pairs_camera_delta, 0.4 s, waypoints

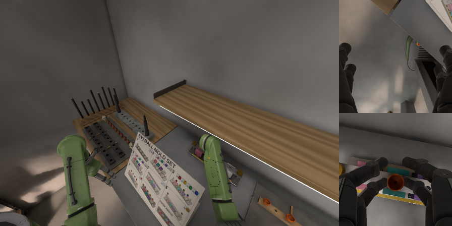R 267 229 757, 33 35 87, 86 27 -44, 20, tips 19 -18 147, 18 18 146, -18 19 147, -18 -19 147. L -353 324 583, 0 81 59, 100 4 -6, 126, tips 18 74 147, 18 -74 147, -18 -74 147, -18 74 147. Base. Camera 743, 0 -81 -59

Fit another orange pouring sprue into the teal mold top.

R: position x=+2 y=+9 z=+6 rotation rx=+0.8 ry=-1.3 rz=+1.7 grip=+1 thumb thumb_x=+0 thumb_y=+0 thumb_z=+0 index index_x=+0 index_y=+0 index_z=+0 middle middle_x=+0 middle_y=-13 middle_z=-5 ring ring_x=+0 ring_y=+14 ring_z=-5 | L: position x=+0 y=+0 z=+0 | base forward=+0 left=+0 turn_left=+0.0
